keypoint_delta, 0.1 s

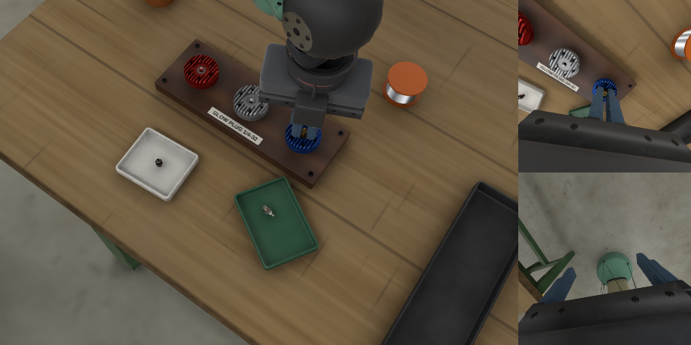R -463 383 -188, 0 100 0, -65 0 -76, 110. L 72 570 320, 0 100 -1, 98 0 -18, 7. Camera 619, 3 91 41, 100 -3 0

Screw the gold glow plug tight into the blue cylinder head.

R500500500500500500500500500 L499501501490501492512501508
